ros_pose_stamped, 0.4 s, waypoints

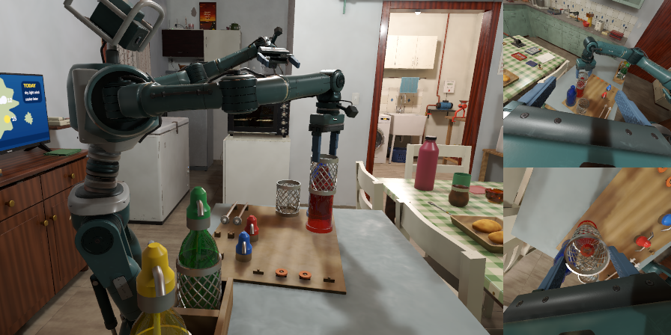R 580 -344 230, -1 0 -100, -90 -43 1, 77. L 596 -9 500, -4 -93 -37, -100 4 0, 110. Base. Camera 37 -1167 421, 35 91 -23, 93 -36 2
right_pose: {position: {x: 0.5804, y: -0.3444, z: 0.2299}, orientation: {x: 0.844, y: -0.536, z: -0.002, w: 0.003}}
right_gripper: {position: 0.0768}
left_pose: {position: {x: 0.5955, y: -0.0087, z: 0.5001}, orientation: {x: 0.575, y: -0.596, z: 0.389, w: 0.404}}
left_gripper: {position: 0.1100}
base: {forward: 0.0000, left: 0.0000, turn_left: 0.000}

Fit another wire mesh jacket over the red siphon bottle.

right_pose: {position: {x: 0.5808, y: -0.3437, z: 0.1572}, orientation: {x: 0.845, y: -0.535, z: -0.001, w: 0.001}}
right_gripper: {position: 0.0689}
left_pose: {position: {x: 0.5957, y: -0.0088, z: 0.5000}, orientation: {x: 0.575, y: -0.596, z: 0.388, w: 0.404}}
